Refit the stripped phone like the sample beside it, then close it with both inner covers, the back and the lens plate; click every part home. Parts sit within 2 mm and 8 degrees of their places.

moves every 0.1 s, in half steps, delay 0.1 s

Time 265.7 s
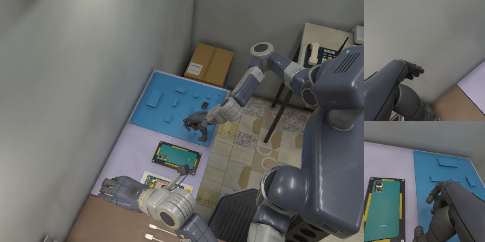C557 R525782420486595474434510574030t516515609i516575608m507544574r490540566l479539560e591732480 L473718330477597512585526454096t515512623i521394624m504394625r488393622l472396602e547715257

R528500583506560502500e524516505
R529500581504558501500t500501500i500498500e520514503
R526500582504558501500t500504499i500496499m500500497r500500498l500500498e520514503
R526502582507558500500t500501500i500498500m499500500r499500500l500499500e517516500
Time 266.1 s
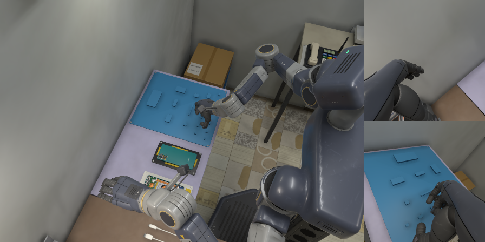C557 R530782437476596484467507594025t516519607i516575608m507544574r490540566l479539560e597735482 L473718330477597512585526454096t515512623i521394624m504394625r488393622l472396602e547715257

R528516580507558500500i500501500m500500501r500500501e517520498
R526532579506558499500i500502500r500500501l500500501e518524496
R524536575506554499500i500501500e516524492
R521530566506548499500e513522492
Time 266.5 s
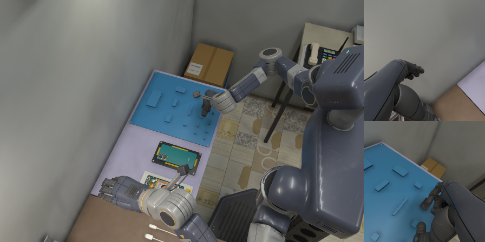C557 R536786455472596500512503599024t516520607i516574608m506544574r490540566l479539560e602740482 L473718330477597512585526454096t515512623i521394624m504394625r488393622l472396602e547715257

R516524549504536498500e508516493
R512518531501522498500e504510495
R508510516501510498500
R504502505502504501500
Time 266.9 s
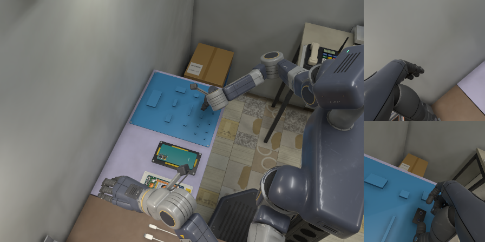C557 R539792467475596510539500592024t516520607i517574608m507544574r490540566l479539560e604743481 L473718330477597512585526454096t515512623i521394624m504394625r488393622l472396602e547715257

hold
hold
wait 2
R497490480498486499500t499492505i498509506
R489482457497470500500t499488512i498516517
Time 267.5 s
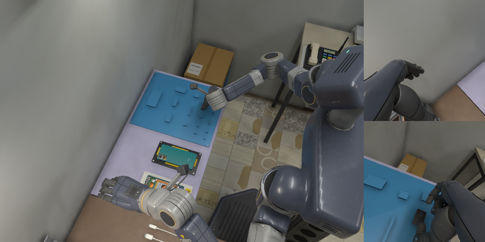C557 R539792468474596511541500591024t516520607i517574608m507544574r490540566l479539560e604744480 L473718330477597512585526454096t515512623i521394624m504394625r488393622l472396602e547715257

R482486434496452502500t499485517i499511516e488484506
R477494413494438501500t502491512e484480505
R472500400493428500500i501501502e479480502
R468500392493422500500t500499501e476480502
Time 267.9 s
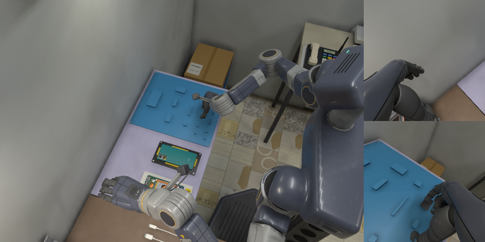C557 R535790453472596499507503600047t515504624i515588625m507544574r490540566l479539560e601740481 L473718330477597512585526454096t515512623i521394624m504394625r488393622l472396602e547715257

R468500389491420498500t500499500e470476500
R466498388492420497500t499499500e467476498
R465498389492418497500t499500500e463476493
R465498389492420497500e458474489
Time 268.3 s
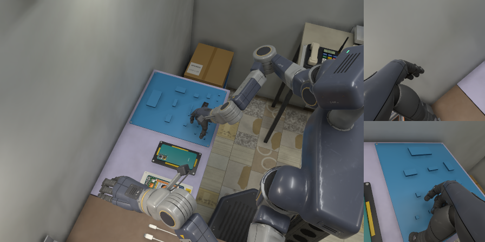C557 R528790428481596479449508586048t516503625i515590625m507544574r490540566l479539560e594736481 L473718330477597512585526454096t515512623i521394624m504394625r488393622l472396602e547715257

R469498397494428495500e453476483
R471498411496436495500e454478478
R476498432497450498500e464484481
R485498454496468499500e475488487
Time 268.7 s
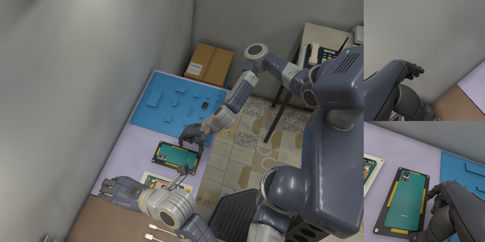C557 R521790405500596470412514545048t515503625i515590625m507544574r490540566l479539560e584730477 L473718330477597512585526454096t515512623i521394624m504394625r488393622l472396602e547715257

R494498478497484500500e488494493
Re497498498
hold
hold
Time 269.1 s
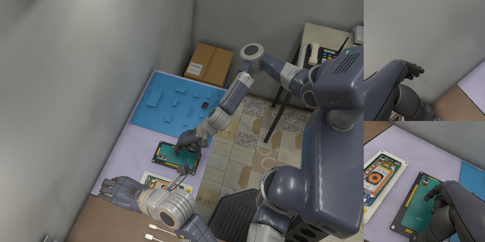C557 R519790398506595470406515530048t515503625i515590625m507544574r490540566l479539560e580728475 L473718330477597512585526454096t515512623i521394624m504394625r488393622l472396602e547715257

hold
hold
R502510501
R503520500
R503518500
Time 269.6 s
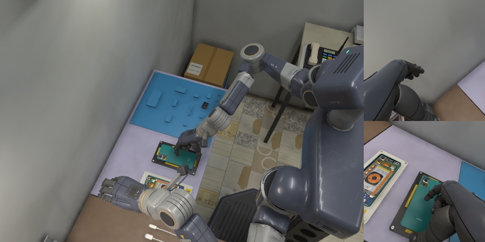C557 R519791398505595469406515530048t515503625i515590625m507544574r490540566l479539560e580729475 L473718330477597512585526454096t515512623i521394624m504394625r488393622l472396602e547715257

R502510501500500500500
R504516501
R509524502
R513534500
